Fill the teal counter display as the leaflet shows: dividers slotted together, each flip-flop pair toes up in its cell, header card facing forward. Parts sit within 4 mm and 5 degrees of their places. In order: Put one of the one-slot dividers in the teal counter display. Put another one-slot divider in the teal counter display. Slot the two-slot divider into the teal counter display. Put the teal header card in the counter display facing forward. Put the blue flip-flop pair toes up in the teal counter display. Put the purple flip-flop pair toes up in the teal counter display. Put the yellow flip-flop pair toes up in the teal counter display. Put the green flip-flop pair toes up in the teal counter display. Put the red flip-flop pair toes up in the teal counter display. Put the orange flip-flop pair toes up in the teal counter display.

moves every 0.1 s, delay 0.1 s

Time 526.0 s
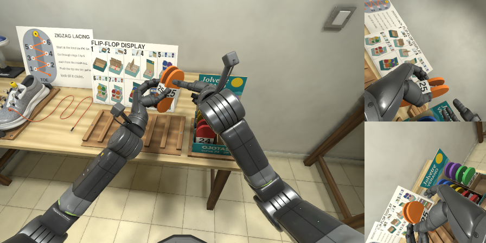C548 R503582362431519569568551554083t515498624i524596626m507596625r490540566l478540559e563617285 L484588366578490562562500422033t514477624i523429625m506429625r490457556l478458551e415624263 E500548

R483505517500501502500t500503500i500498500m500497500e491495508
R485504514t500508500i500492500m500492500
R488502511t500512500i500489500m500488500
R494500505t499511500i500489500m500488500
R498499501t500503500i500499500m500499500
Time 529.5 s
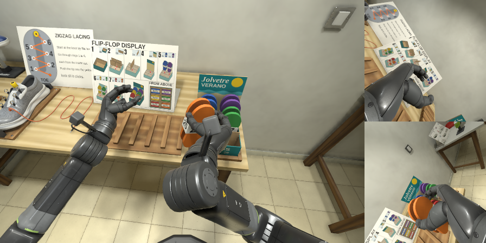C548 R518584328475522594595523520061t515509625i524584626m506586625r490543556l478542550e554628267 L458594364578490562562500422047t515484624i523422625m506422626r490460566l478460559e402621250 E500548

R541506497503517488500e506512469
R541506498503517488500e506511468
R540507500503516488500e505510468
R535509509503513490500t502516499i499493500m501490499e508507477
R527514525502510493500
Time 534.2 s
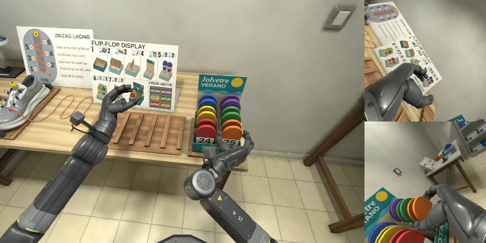C548 R543618340512518598599497488071t515504625i524589626m507590625r490540563l478540555e566634246 L459594364578490562562500422047t515484624i523422625m506422626r490460566l478460559e402621250 E500548

Rr500500502l501500502
Rr500500502
Rl500500502
R501500501l500500502
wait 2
Rl501499501
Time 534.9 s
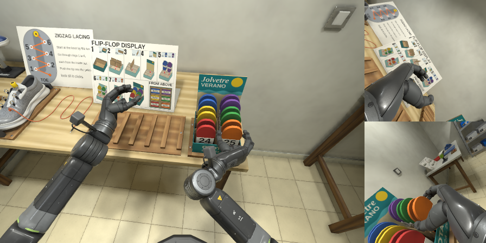C548 R543618340512518598599497488071t515504625i524589626m506590625r490540566l479539560e566634246 L459594364578490562562500422047t515484624i523422625m506422626r490460566l478460559e402621250 E500548

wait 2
R500499493
R499497486
R499495478
R502492475
R512485474
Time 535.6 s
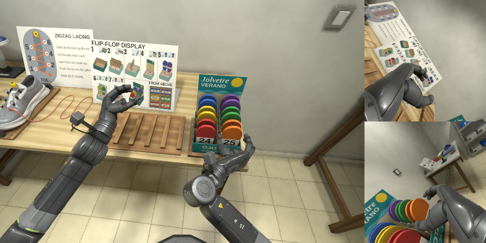C548 R543617332512518598599497488071t515504625i524589626m506590625r490540566l479539560e567634240 L459594364578490562562500422047t515484624i523422625m506422626r490460566l478460559e402621250 E500548

R522478476e515499480
R528474479e513498477
R527477483e513498480
R521482487
R514488492
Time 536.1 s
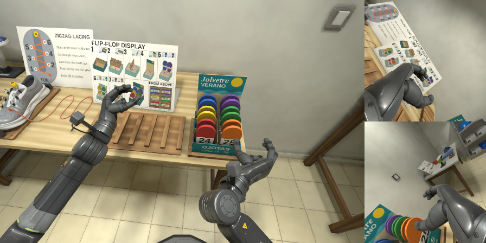C548 R554606322512518598599497489071t515504625i524589626m506590625r490540566l479539560e574633231 L458593364578490562562500422047t515484624i523422625m506422626r490460566l478460559e401621250 E500548

R508493496i500501500
R504496499
hold
hold
R501500501
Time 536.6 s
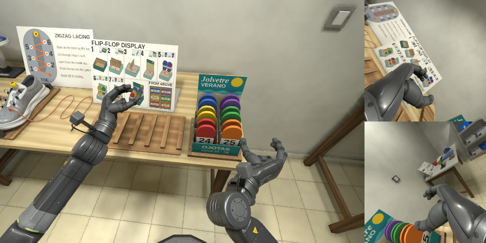C548 R556604321512518598599497488071t515504625i524590626m506590625r490540566l479539560e575633230 L458593364578490562562500422047t515484624i523422625m506422626r490460566l478460559e401621250 E500548

hold
hold
hold
hold
hold
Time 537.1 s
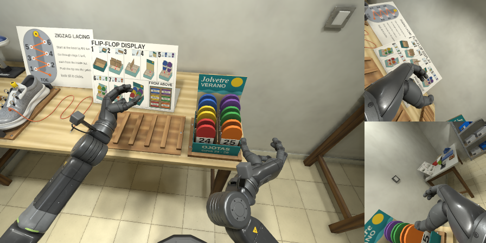C548 R556604321512518598599497488071t515504625i524590626m506590625r490540566l479539560e575633230 L458593364578490562562500422047t515484624i523422625m506422626r490460566l478460559e401621250 E500548

hold
hold
hold
hold
hold
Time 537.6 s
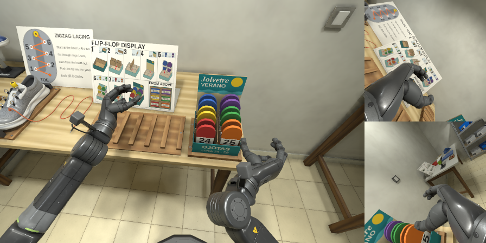C548 R556604321512518598599497488071t515504625i524590626m506590625r490540566l479539560e575633230 L458593364578490562562500422047t515484624i523422625m506422626r490460566l478460559e401621250 E500548

done
